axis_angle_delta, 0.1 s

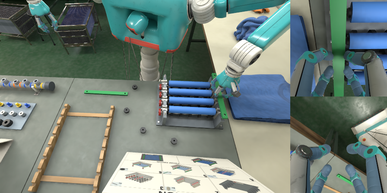R 302 -440 1001, 1 -1 -100, -23 97 -1, 40, tips 0 -27 123, 27 0 123, 0 27 123, -27 0 123. L 274 464 879, 2 0 -100, 91 -42 1, 26, tips 0 20 123, 20 0 122, 0 -20 123, -20 0 122. Base. Camera 753 337 1417, -50 -26 -83, -42 91 -3

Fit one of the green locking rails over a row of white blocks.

right position: 0.0 0.0 0.0; gripper: 4.1; thumb: 0.0 0.0 0.0; index: 0.0 0.0 0.0; middle: 0.0 0.0 0.0; ring: 0.0 0.0 0.0
left position: 0.0 0.0 -1.0; gripper: 1.1; thumb: 0.0 -1.2 -0.6; index: -1.7 0.0 -0.8; middle: 0.0 1.9 -0.9; ring: 1.7 0.0 -0.8
base: 0.0 0.0 0.0
